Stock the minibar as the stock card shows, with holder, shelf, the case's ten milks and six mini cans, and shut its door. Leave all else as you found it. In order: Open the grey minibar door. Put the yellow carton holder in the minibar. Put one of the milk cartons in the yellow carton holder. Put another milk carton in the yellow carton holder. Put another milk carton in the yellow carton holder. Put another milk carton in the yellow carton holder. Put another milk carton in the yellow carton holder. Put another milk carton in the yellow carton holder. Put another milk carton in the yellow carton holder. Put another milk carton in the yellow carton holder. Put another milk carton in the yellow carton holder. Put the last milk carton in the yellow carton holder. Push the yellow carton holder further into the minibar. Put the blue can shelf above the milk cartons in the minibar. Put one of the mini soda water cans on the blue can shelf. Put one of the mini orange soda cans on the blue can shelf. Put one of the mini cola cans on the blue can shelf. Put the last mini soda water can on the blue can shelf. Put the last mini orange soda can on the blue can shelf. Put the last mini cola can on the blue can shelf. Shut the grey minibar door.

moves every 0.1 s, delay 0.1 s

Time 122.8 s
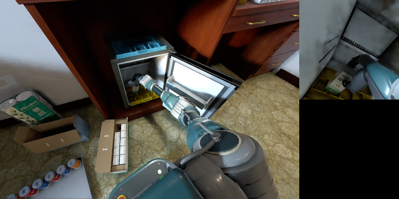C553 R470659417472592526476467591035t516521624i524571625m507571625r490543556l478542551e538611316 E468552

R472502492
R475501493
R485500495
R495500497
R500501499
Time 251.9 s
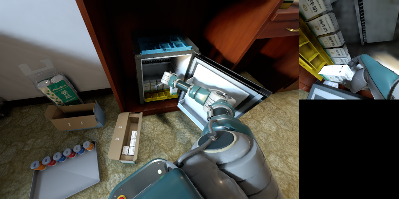C553 R549656411560579510485498599033t516523624i524570625m507571625r490543556l478542551e570597315 E468552

hold
R498499499
R499499500
R504501502
R509503505500500499500
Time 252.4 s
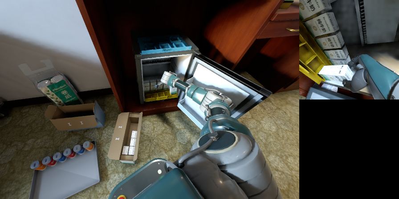C553 R549656413560579512484498599033t516523624i524570625m507571625r490543556l478542551e569597315 E468552

R507504503
R501503501
R499503499
R500503499
R500502499
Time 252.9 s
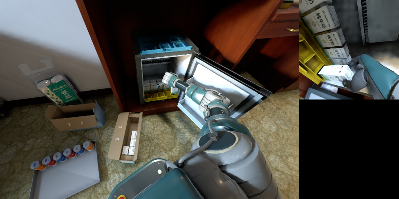C553 R552659414561579511484498599033t516523624i524570625m507571625r490543556l478542551e568598316 E468552

R499499499
R496498499
R493498498
hold
hold
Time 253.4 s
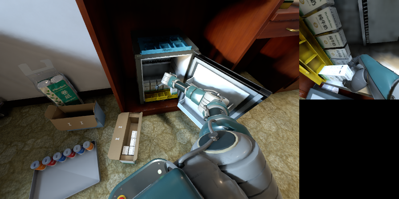C553 R550660414561579511484498599033t516523624i524570625m507571625r490543556l478542551e567599316 E468552

R501501500500500501500
R503503500500500502500
R506504500500500504500
R508502501499500505500
R508500501499500506500t501531489m498483493
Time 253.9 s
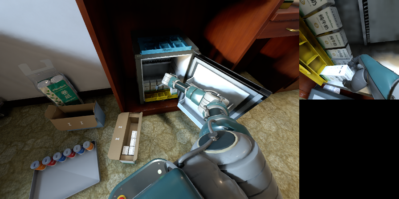C553 R551662414558580511484498599033t516523624i524570625m507571625r490543556l478542551e567599315 E468552

R507499501500500506500
R505499500500500504500
Rt502533488i499483495
Rt502534488i499482495m500482493
hold
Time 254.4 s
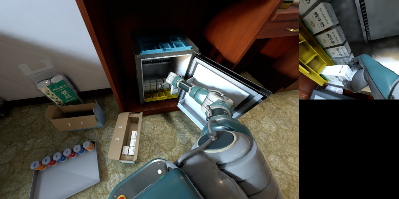C553 R554663415552585510484498599033t515522624i524570625m505570625r490543556l478542551e570598314 E468552

hold
hold
R500497499
Rt502533488i498484495
hold
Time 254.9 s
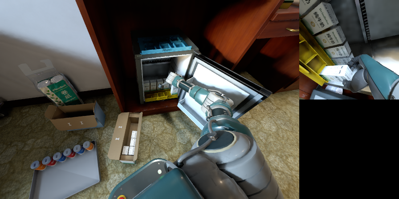C553 R554662415552585510484497599033t515522624i525570625m506571625r490543556l478542551e570598314 E468552

hold
R504502500499500503500
R507506500499500506500t501526492i498488497m499487495
R506504500t500509498i499496499m500495498
R502500500500500502500t500499500i500501500m500501500
Rt500499500
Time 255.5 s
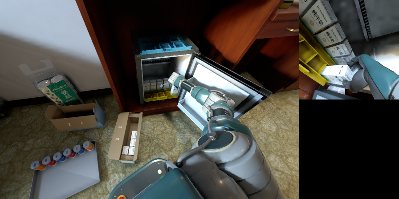C553 R556665415547588509485498599033t515522624i524570625m506571625r490543556l478542551e571598314 E468552

Rt500499500i500502500m500502500
Rt500499500i500502500m500502500
Rt500495500i500506500m500506500r500499501l500499501
Rt500491500i500508500m500508500r500499502l500500503
Ri499507500m500506500r500498506l501498505
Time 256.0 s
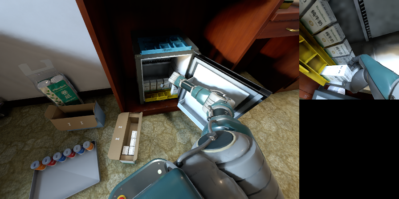C553 R556665415546588509485498599041t515518624i525574625m506574625r490542556l478542551e571598314 E468552

R499499499t500497500r500499504l501499503
Rt500501500l501498505
Rr501498503l501499504
hold
Rr500499503
